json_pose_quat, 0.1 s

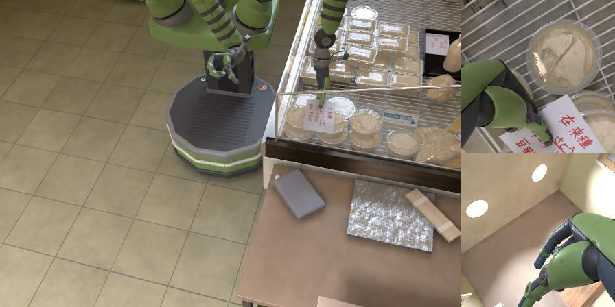R 618 222 1089, 90 43 9, 34 -80 49, 29, tips 16 9 146, 15 72 143, 6 35 80. L 399 519 795, 85 2 -53, 53 2 85, 0, tips 16 -30 146, 15 -45 146, 6 -35 81. Camera 1735 566 2183, -59 -19 -79, -23 97 -6
{"right": {"position": [0.618, 0.222, 1.089], "rotation": [0.024, 0.598, 0.314, 0.737], "gripper": 0.029, "thumb": [0.016, 0.009, 0.146], "index": [0.015, 0.072, 0.143], "middle": [0.006, 0.035, 0.080]}, "left": {"position": [0.399, 0.519, 0.795], "rotation": [0.339, 0.609, 0.627, 0.348], "gripper": 0.000, "thumb": [0.016, -0.030, 0.146], "index": [0.015, -0.045, 0.146], "middle": [0.006, -0.035, 0.081]}}

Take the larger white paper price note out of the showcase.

{"right": {"gripper": 0.027, "thumb": [0.015, 0.010, 0.146], "middle": [0.007, 0.033, 0.081]}, "left": {"position": [0.396, 0.519, 0.808], "rotation": [0.340, 0.611, 0.626, 0.347], "thumb": [0.015, -0.034, 0.146], "index": [0.016, -0.037, 0.142], "middle": [0.006, -0.034, 0.081]}}
